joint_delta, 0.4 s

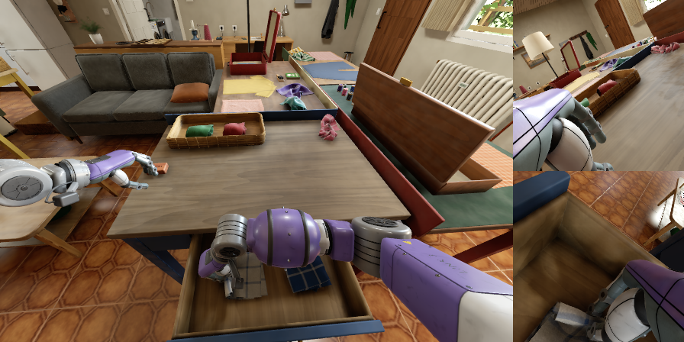R joints 75 17 -85 103 49 -71 -6, 330 73 696, 0 -30 -95, 0 95 -30, 0, tips 15 38 125, 27 50 126, 2 47 124, -10 43 56. L joints 113 81 -101 111 87 -17 4, 535 271 907, 25 -27 -93, -85 39 -34, 26, tips 15 -26 124, 21 -67 126, 4 -68 125, -13 -68 122. Torso joints 383. Base. Head -5 45. Camera 182 -7 1265, 70 -6 -71, -9 -100 0

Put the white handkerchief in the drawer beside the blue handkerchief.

R496485494481488503501500t502524491i494488495m502493496r500499500 L500500500500501500499501t501501500m500499500r500500500 B500500500 E500501
